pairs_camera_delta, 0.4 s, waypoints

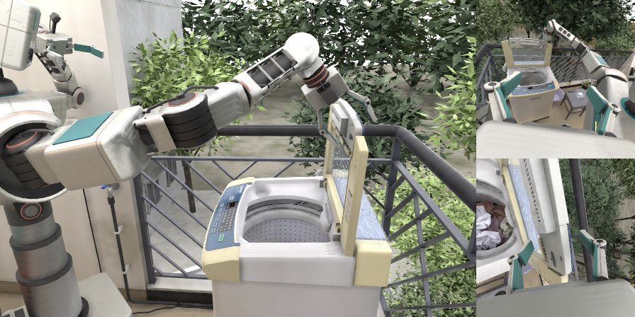R 314 -80 951, 62 67 41, 78 -54 -31, 108. L -510 -334 1143, 83 42 -36, -51 34 -79, 144. Camera 1474, -3 -94 -35

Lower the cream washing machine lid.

R: position x=-37 y=-10 z=-1 grip=-63 | L: position x=+0 y=+0 z=+0
